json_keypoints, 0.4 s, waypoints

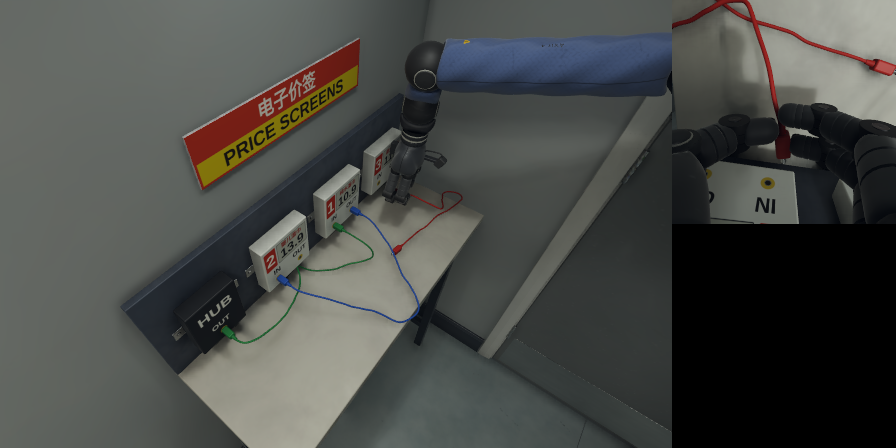R 801 -572 896, 2 1 -100, -21 98 1, 3, tips 0 -16 158, 15 4 160, -15 15 161. Camera 428 76 1597, 46 -48 -75, -73 -68 0
{"arm": {"points": [797.8, -573.3, 1016.0, 803.0, -583.1, 895.9, 798.1, -560.3, 896.1], "thumb": [0.0, -16.1, 158.4], "index": [15.2, 4.2, 160.0], "middle": [-15.2, 15.1, 161.0]}}

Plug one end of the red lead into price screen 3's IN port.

{"arm": {"points": [815.8, -574.0, 1009.5, 819.7, -583.8, 889.6, 818.6, -563.9, 889.6], "thumb": [0.0, -8.4, 154.6], "index": [15.2, -1.0, 157.1], "middle": [-15.2, 7.2, 157.0]}}
